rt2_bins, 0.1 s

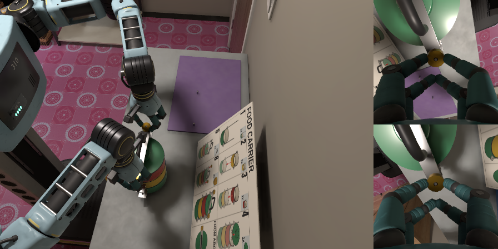R 444 -174 198, 1 0 -100, 92 -39 1, 20, tips 18 -18 130, 19 18 131, -19 6 126, -19 -5 126. L 459 20 197, 0 0 -100, -92 39 0, 20, tips 19 18 130, 19 -18 131, -19 -6 127, -19 5 127. Base. Camera 617 -453 916, -5 55 -83, 100 9 0

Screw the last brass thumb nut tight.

0 128 128 128 128 128 120 245 128 126 129 128 130 130 128 130 129 128 126 129 128 128 128 128 128 120 243 128 129 128 128 126 129 128 126 129 128 130 129 128 128 128
